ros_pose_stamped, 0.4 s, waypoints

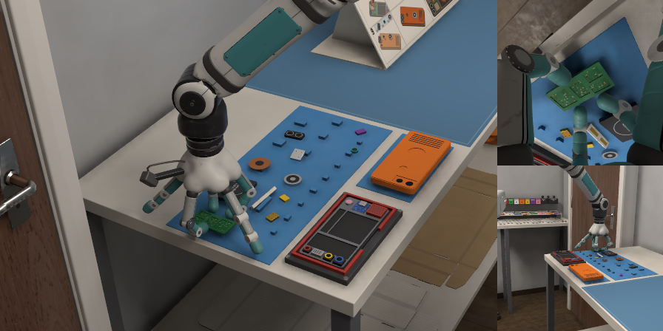R 634 357 9, -1 0 -100, 18 -98 -1, 41, tips 0 -29 133, 112 -37 130, 17 23 133, -17 23 133, -113 -37 129. Base. Camera -211 1068 874, 60 -57 -57, -72 -69 -6
pose: {position: {x: 0.6336, y: 0.3572, z: 0.0089}, orientation: {x: -0.996, y: -0.091, z: 0.003, w: 0.003}}
gripper: {position: 0.0415}
thumb: {thumb_x: 0.0000, thumb_y: -0.0290, thumb_z: 0.1326}
index: {index_x: 0.1116, index_y: -0.0365, index_z: 0.1303}
middle: {middle_x: 0.0169, middle_y: 0.0231, middle_z: 0.1326}
ring: {ring_x: -0.0169, ring_y: 0.0231, ring_z: 0.1327}
little: {little_x: -0.1128, little_y: -0.0367, little_z: 0.1292}
base: {forward: 0.0000, left: 0.0000, turn_left: 0.000}

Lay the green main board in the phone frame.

pose: {position: {x: 0.6338, y: 0.3571, z: 0.0090}, orientation: {x: -0.996, y: -0.092, z: 0.001, w: -0.003}}
gripper: {position: 0.0304}
thumb: {thumb_x: 0.0000, thumb_y: -0.0230, thumb_z: 0.1326}
index: {index_x: 0.1126, index_y: -0.0365, index_z: 0.1293}
middle: {middle_x: 0.0139, middle_y: 0.0191, middle_z: 0.1327}
ring: {ring_x: -0.0139, ring_y: 0.0191, ring_z: 0.1327}
little: {little_x: -0.1120, little_y: -0.0366, little_z: 0.1295}
base: {forward: -0.0003, left: -0.0003, turn_left: 0.000}
